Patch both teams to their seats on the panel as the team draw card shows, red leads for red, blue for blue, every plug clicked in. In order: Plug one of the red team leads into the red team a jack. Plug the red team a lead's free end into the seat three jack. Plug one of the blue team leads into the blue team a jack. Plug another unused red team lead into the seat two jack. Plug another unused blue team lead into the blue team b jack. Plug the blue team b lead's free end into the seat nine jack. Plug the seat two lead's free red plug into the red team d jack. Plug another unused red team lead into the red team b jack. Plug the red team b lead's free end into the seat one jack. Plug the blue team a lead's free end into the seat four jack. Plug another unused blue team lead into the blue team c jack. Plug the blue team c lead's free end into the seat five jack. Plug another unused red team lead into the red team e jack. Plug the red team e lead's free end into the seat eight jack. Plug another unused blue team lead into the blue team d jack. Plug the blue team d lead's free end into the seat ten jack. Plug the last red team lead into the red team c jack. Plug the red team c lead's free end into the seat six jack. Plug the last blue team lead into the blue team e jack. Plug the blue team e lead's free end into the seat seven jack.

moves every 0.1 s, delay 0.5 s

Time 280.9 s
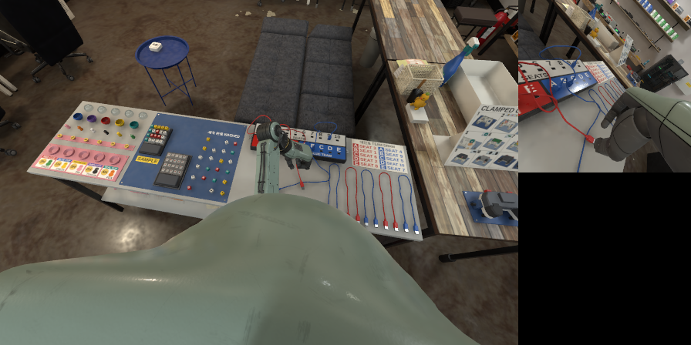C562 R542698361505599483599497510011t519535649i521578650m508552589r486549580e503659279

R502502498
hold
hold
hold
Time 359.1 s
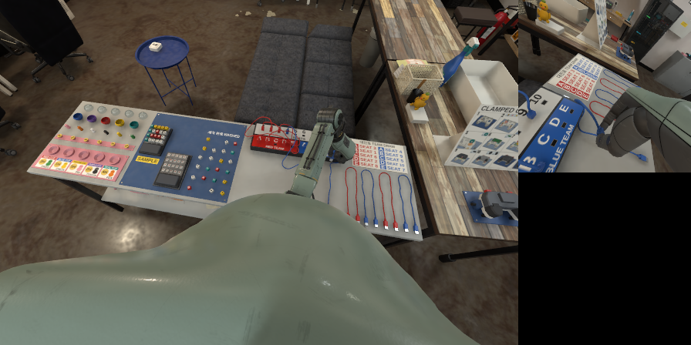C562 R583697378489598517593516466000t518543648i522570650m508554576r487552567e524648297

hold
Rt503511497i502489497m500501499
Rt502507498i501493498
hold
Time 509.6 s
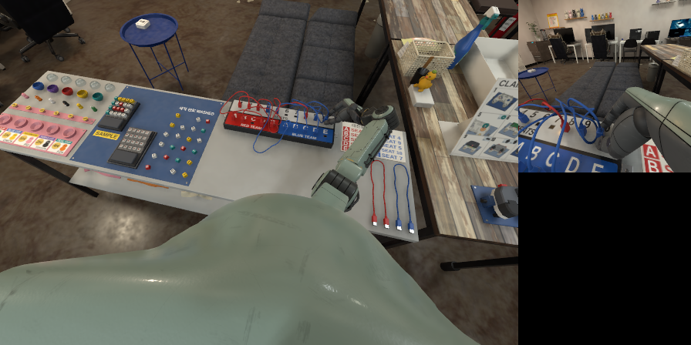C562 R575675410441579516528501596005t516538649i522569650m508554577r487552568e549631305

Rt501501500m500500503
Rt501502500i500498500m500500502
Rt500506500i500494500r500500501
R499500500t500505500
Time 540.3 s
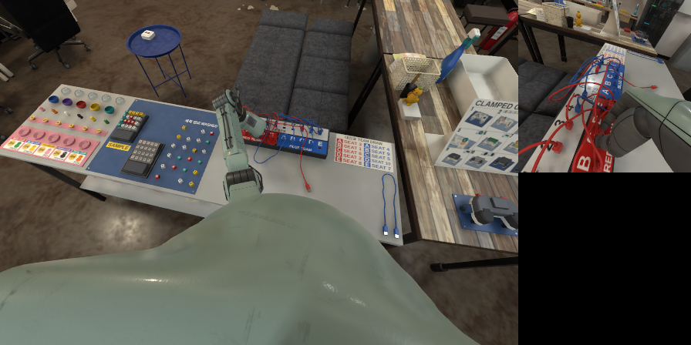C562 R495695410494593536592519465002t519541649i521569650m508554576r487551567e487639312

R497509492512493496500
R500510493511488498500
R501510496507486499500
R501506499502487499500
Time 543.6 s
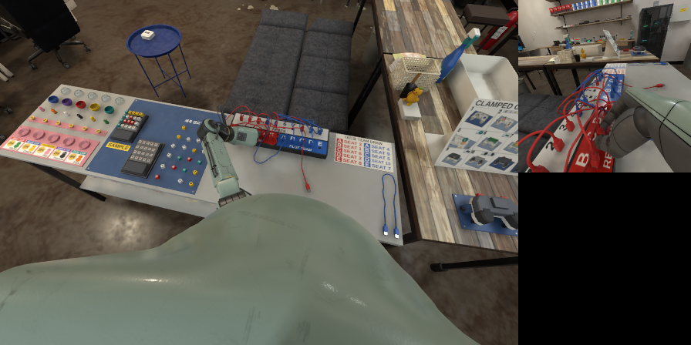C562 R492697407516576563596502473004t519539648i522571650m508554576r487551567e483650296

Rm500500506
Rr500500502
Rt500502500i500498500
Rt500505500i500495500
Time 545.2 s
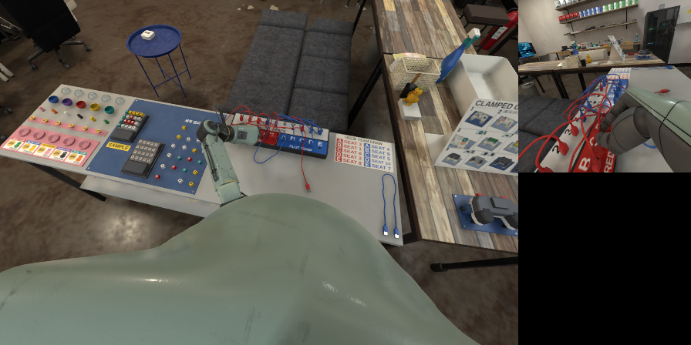C562 R492692407516574565597500476000t520546648i522566650m508553589r487549579e483651294

R500505499t500504499i501496499m500500496r500501497
R500508499r500501497
R500510499t500504499m500501498r500501498
R500512499t499504499i500496499m500501500r500501499
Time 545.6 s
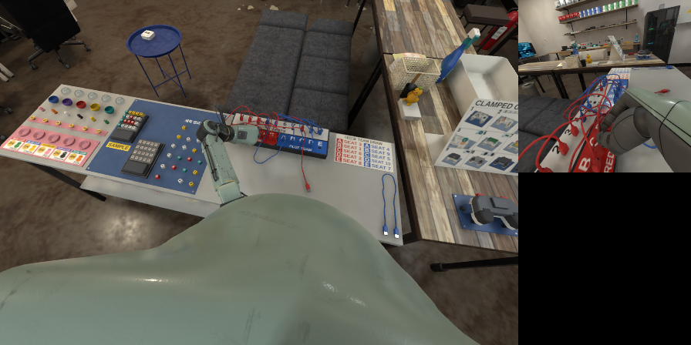C562 R492692407516574565597500476000t520546648i522565649m508553583r487549574e483651294

R500512500t499503499i500496499m500500502r500501501
R500513500i500496499m500499503r500500502
R500515500t497502500i500497499m500499503r500499503
R500515500m500500503r500499503
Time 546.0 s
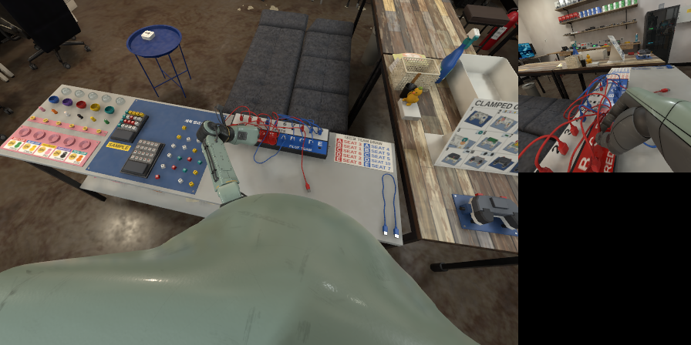C562 R492692407516574566597500476000t521545648i522566650m508553578r487550570e483651294

Rt497501500i500497499m500500503r500499503
Ri500497499m500500503
Rm500500503r500500502
Rt497501500i500498500r500500502
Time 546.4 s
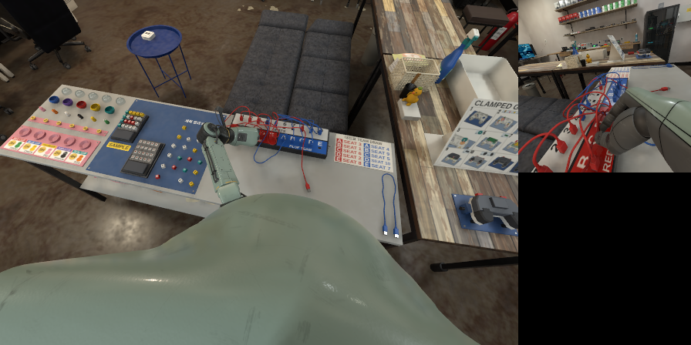C562 R492694408516573566597500476000t523545648i522567651m508553580r487550571e483651295

R501508501t497499500i500501500m500500502r500500502
R500505501t497494500i499506500m500500503r500499503
R500503501t497491500i499510500m500500504r500499503
R500500500t497491500i498510500r500500503
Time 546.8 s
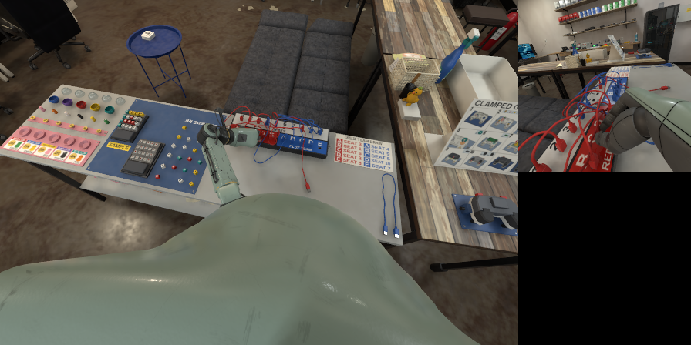C562 R492695407516573566597500476000t523545649i522567650m508553584r487549575e483651294

R500495500i499507500
R500493499t500498500i500502500
R499490497
R498485493i500499500
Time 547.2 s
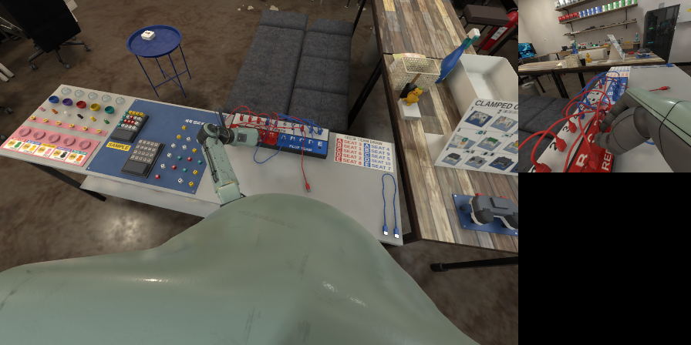C562 R492695407516574565597500476001t521541649i522570650m508553587r487548578e483651294

R497478487
R497470482
R496462478
R498459475498499500500
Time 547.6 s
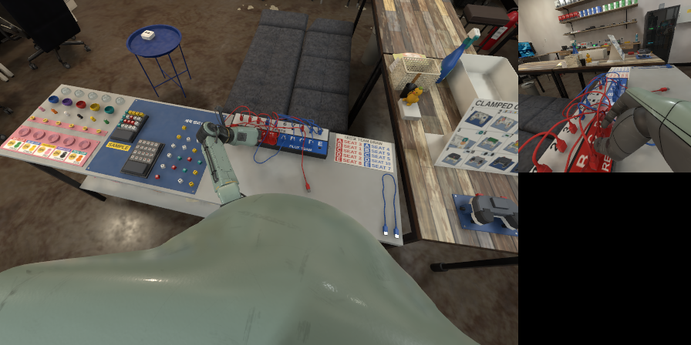C562 R491692406516574565597500477012t519534649i521578650m508553590r487549580e483651293

R516470472491497498500
R535485469484496497500
R545497469480495497500
R547504470478494497500
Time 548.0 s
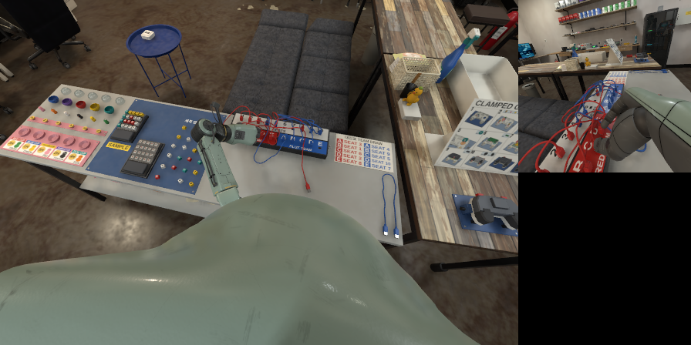C562 R490679398516574565597500477011t520535649i521577650m508553590r487549580e484654287

R546509470477493498500
R545511470476493498500
R544512469475493498500
R543512469475492499500
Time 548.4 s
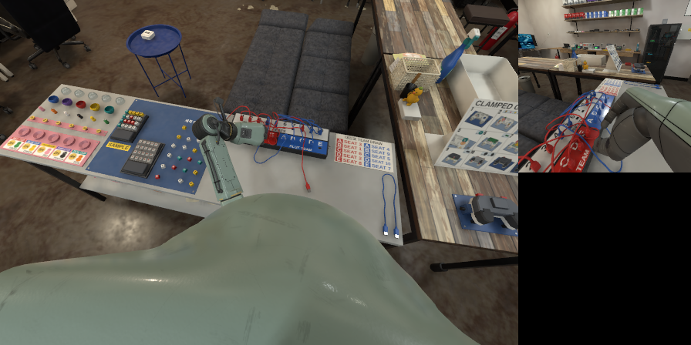C562 R499671386514584553598494482011t520534649i521577650m508553590r487549580e487656283

R542513467476492500500
R541513466477492501500
R538513468478493501500
R535514469480493501500
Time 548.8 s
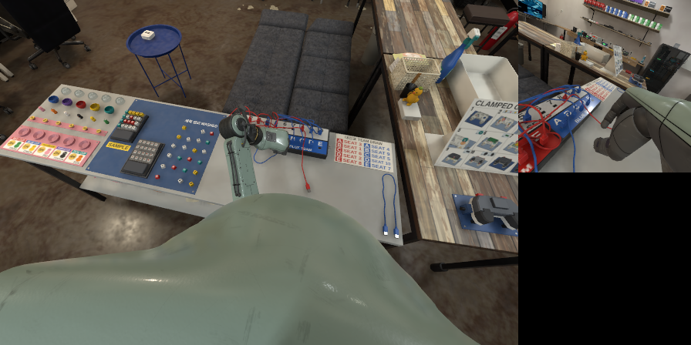C562 R520675371512597521599488497011t520535649i521577650m508553590r487549580e495659278

R530514473484494502500
R525513477488495502500
R520511482492497500500
R515510486495498500500
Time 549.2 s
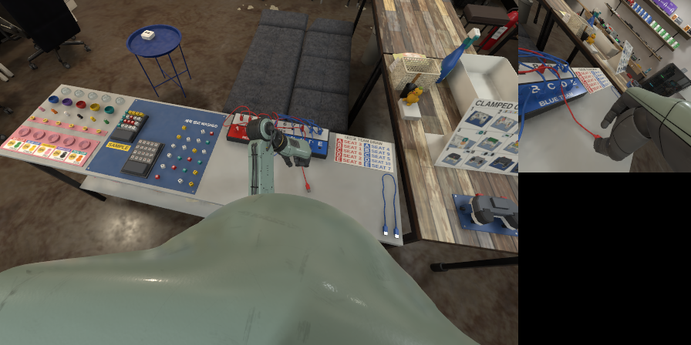C562 R538681354510599486599492513011t520535649i521577650m508553590r487549580e501660275

R508506493
R503501498
R500500500500500499500
hold
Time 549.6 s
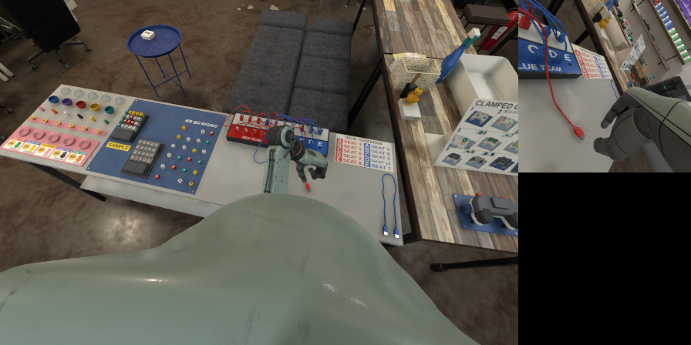C562 R552688341509593464597500523011t520535649i521577650m508553590r487549580e505661270

hold
hold
R499509506494501498500
R498518512489503496500
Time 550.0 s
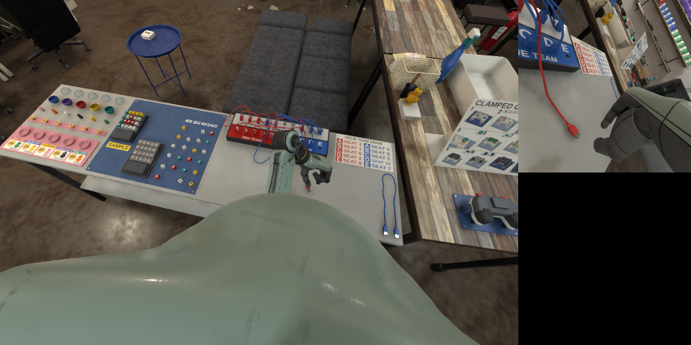C562 R554689339509592463597500524011t520535649i521577650m508553590r487549580e505661269

R498520514487503495500
R498520512486503495500
R498519510486503495500
R498518508488503496500
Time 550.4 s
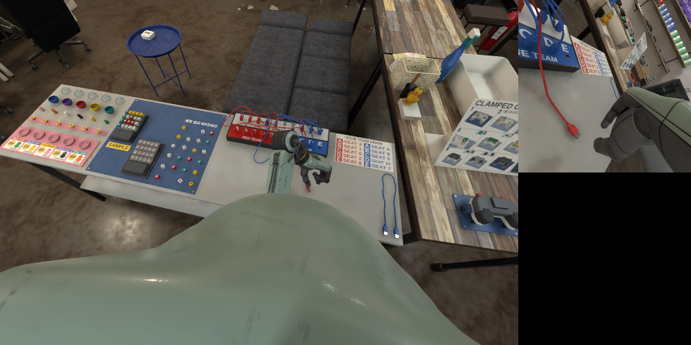C562 R554690339510592461597500524011t520535649i521577650m508553590r487549580e505661269

R498517506490502497500
R499517503493501498500
R500514501497500499500
R500511500
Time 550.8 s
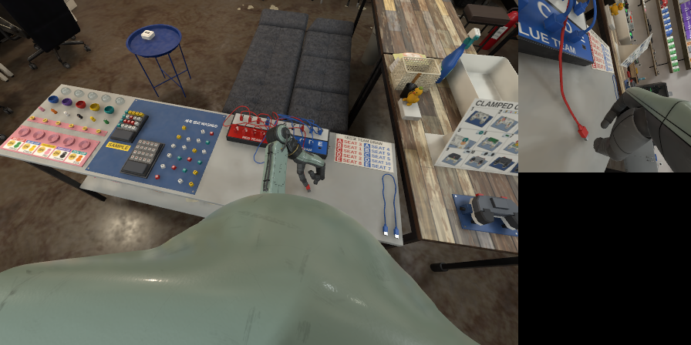C562 R553698344514580442598497519011t520535649i521577650m508553590r487549580e505658281

R500508500501500500500
hold
hold
hold
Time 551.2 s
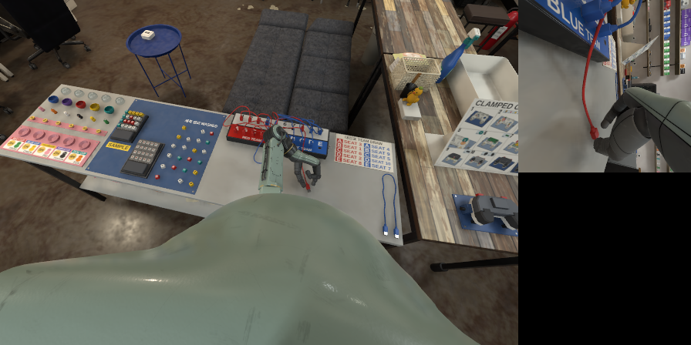C562 R553706345515570431598495517011t520535649i521577650m508553590r487549580e506653291

Rt501504500i500496500
Rt501505500i500494500
Rt501506500i501494500
Rt501506500i501494500
Rt501505500i501494500
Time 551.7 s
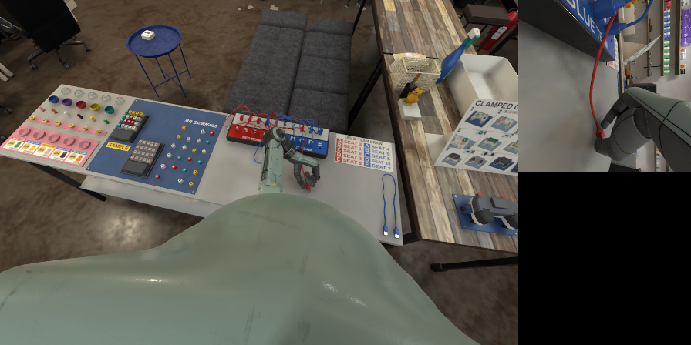C562 R553708346516571431598495517011t518535649i521577650m508553590r487549580e506653292

Rt501501500i501493500
Rt501505498i501494498m500500499r500500499
R500501500t502511497i502489496m500500496r500500496
Rt502516495i502486494
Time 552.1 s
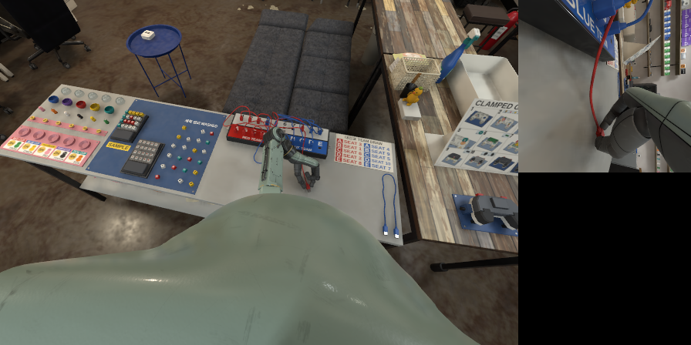C562 R553708346515571431598495517004t518539649i521572651m508553590r487549580e506653292

Rm500500496r500500496
Rt502515495i503484494m500500496r500500497
Rm500500496r500500497
Rt502514496m500500496r500500497
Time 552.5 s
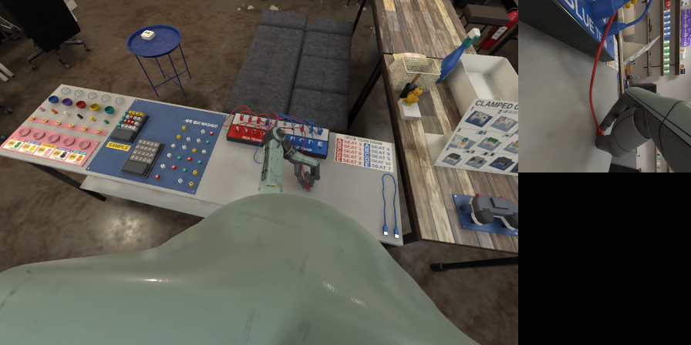C562 R553708346516571431598495517002t519540649i521570651m508553589r487549579e506653292

Rm500500496r500501497
hold
Rm500500497r500501497
Rm500500497r500501497
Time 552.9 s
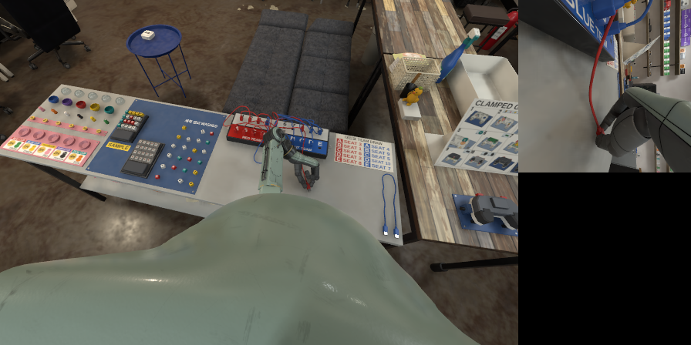C562 R553708346516571431598495517000t519542648i521570651m508553584r487549574e506653292

R500496500
R500488500m500501498r500501498
R499481505503501500500t502510497i501489496r500501499
R497476514509503499500t502507498i501493498
R495476524515504499500
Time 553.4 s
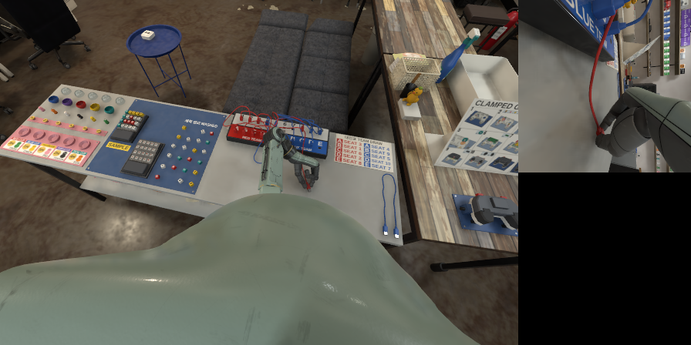C562 R553708346516571431598495517000t518542648i522570650m508553579r487550571e506653292

R493480534519505499500m500500501r500500501
R491484539521507500500
R490486541522508500500
R490487540522508501500
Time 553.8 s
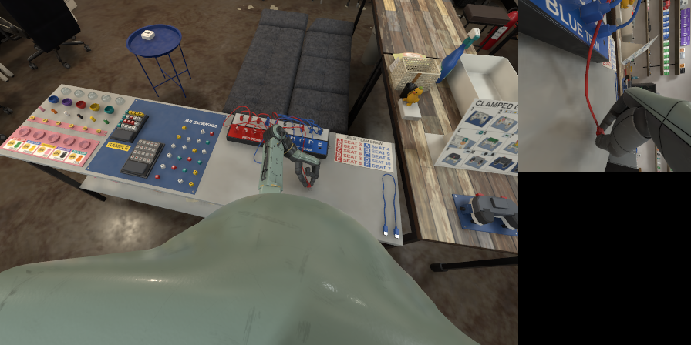C562 R553703346515572432598495516001t518541649i522569650m508554576r487551568e506653292

R489487540522508502500t502508498i501491497
R489487539522509503500i501492498
R489487539522510503500i501491497
R489487539521510504500i501492498
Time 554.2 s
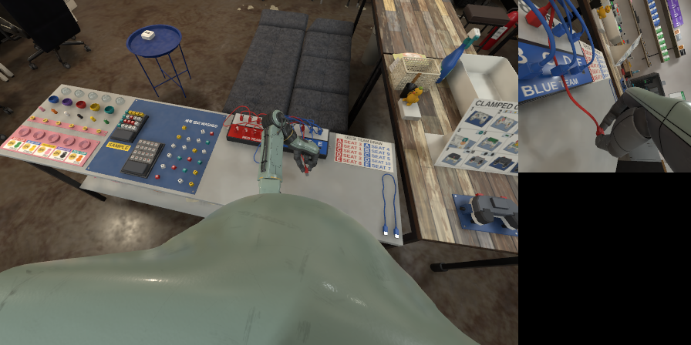C562 R549695361512588454599490506002t519541649i522570651m508554577r487551568e505651297

R488488539520510505500t502509498i501491497
R487489538520510505500t502511497i501490497m500500499r500500499
R488490537518509505500t502512497i501488496
R489492533516508506500t502513496i502486495
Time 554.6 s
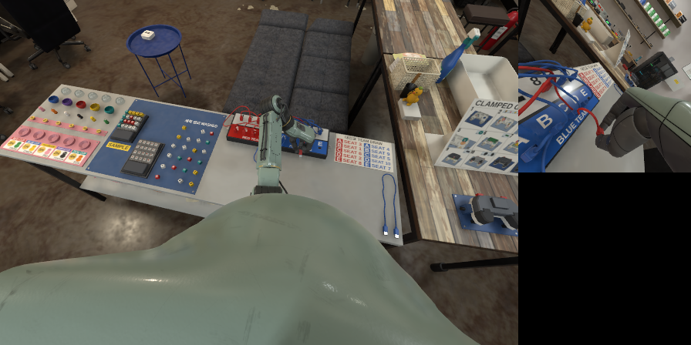C562 R544690381505599485599493490002t519541649i522570650m508554577r487551569e505647304

R490496528514507505500t502514496i502485495
R493501520510506504500t502515496
R496506512507504503500i503485495
R498507505504502502500
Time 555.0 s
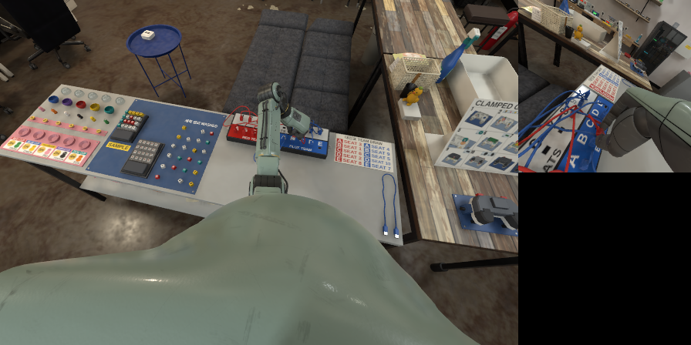C562 R539684400499599516596505473002t519541649i522570651m508554577r487551568e504642310

R499504501
hold
hold
hold
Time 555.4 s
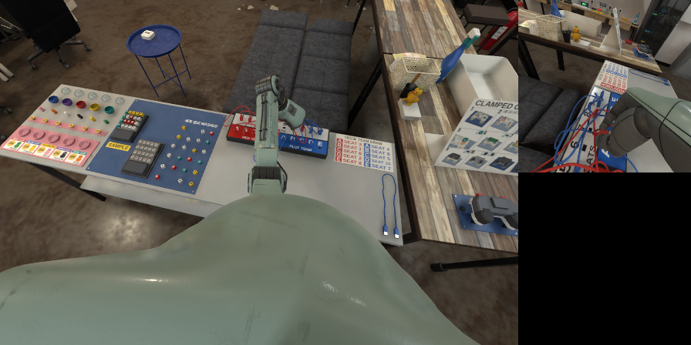C562 R534682413495593536592518465001t519541649i521569650m508554576r487551568e504638315

hold
R502497493
R505493485
R507489477
